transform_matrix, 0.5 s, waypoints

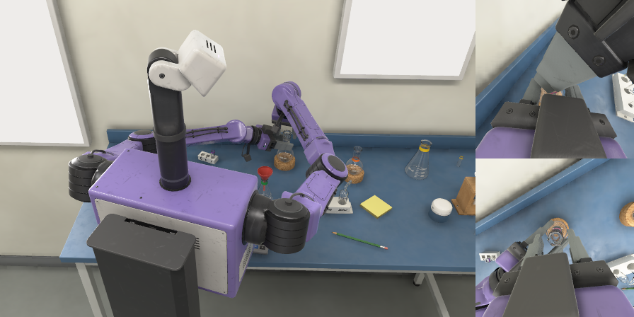R 696 -117 151, 34 1 -94, 1 -100 0, 50. L 699 -119 106, 50 -78 -38, -84 -54 -1, 46. Base. Camera -581 -350 1047, 75 24 -62, 32 -95 1
right matrix: 0.939 0.014 0.345 0.696 0.013 -1.000 0.005 -0.117 0.345 0.000 -0.939 0.151; gripper: 0.050
left matrix: 0.199 -0.842 0.502 0.699 -0.320 -0.540 -0.779 -0.119 0.926 -0.006 -0.377 0.106; gripper: 0.046
base: 0.000 0.000 0.000

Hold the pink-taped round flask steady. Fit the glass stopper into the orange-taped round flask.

right matrix: 0.939 0.014 0.345 0.697 0.013 -1.000 0.005 -0.118 0.345 -0.001 -0.939 0.150; gripper: 0.012
left matrix: 0.207 -0.844 0.495 0.699 -0.314 -0.536 -0.784 -0.119 0.927 0.007 -0.376 0.106; gripper: 0.009
base: 0.000 0.000 -0.001
